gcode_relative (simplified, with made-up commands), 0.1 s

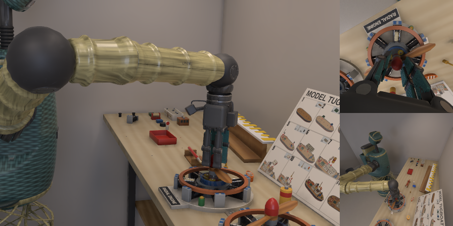R 625 -431 107, 0 1 -100, 59 81 0, 36. Camera 287 -1454 457, 20 96 -21, 98 -20 4

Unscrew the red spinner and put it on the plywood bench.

G91 G1 X-0.1 Y0.1 Z-0.3 A0.1 B-0.1 C-11.2 S36.5
